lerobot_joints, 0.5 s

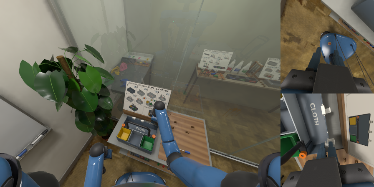R joints -11 14 100 5 -111 -57, 511 -111 204, 4 9 -100, 94 -34 1, 10. L joints 6 -29 129 0 -97 0, 268 234 132, 5 0 -100, 10 -100 0, 36. Torso joints 757. Base. Camera 113 0 936, 71 0 -71, 0 -100 0
{"right_j1.pos": -11.4, "right_j2.pos": 14.4, "right_j3.pos": 100.1, "right_j4.pos": 4.8, "right_j5.pos": -111.2, "right_j6.pos": -56.7, "right_grip.pos": 10, "left_j1.pos": 5.6, "left_j2.pos": -28.7, "left_j3.pos": 128.9, "left_j4.pos": 0.1, "left_j5.pos": -97.3, "left_j6.pos": 0.0, "left_grip.pos": 38, "t1.pos": 757.3, "forward.pos": 0.0, "left.pos": 0.0, "turn_left.pos": 0.0}

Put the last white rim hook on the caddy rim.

{"right_j1.pos": -12.4, "right_j2.pos": 15.7, "right_j3.pos": 95.3, "right_j4.pos": 4.9, "right_j5.pos": -107.9, "right_j6.pos": -55.8, "right_grip.pos": 0, "left_j1.pos": 5.7, "left_j2.pos": -28.7, "left_j3.pos": 128.9, "left_j4.pos": 0.1, "left_j5.pos": -97.3, "left_j6.pos": -0.1, "left_grip.pos": 38, "t1.pos": 757.3, "forward.pos": 0.0, "left.pos": 0.0, "turn_left.pos": 0.0}
